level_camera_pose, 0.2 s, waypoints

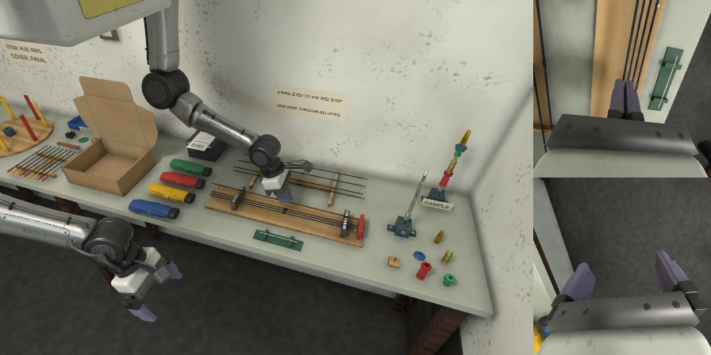R -238 644 356, 40 91 -14, -32 0 -95, 94. L 53 670 687, 35 93 -11, -32 1 -95, 2. Base. Camera 742, 0 65 76, 100 1 0
R440661339540591486468500405094 L513668422535593489468501405002 B500500500

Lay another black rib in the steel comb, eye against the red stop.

L513669422534593489468500405000
